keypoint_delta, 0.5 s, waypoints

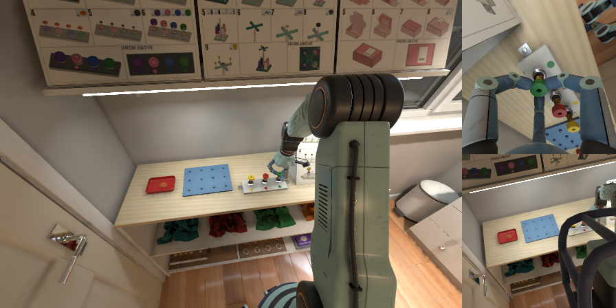R 234 601 515, 0 100 0, -83 0 -56, 22, tips 0 -19 131, 17 9 132, -16 10 132. Base. Head -25 42. Camera 666, 0 67 74, 100 0 0

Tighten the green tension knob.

R501500500489500464510499535t500504497i491496495m507495495 B500501500
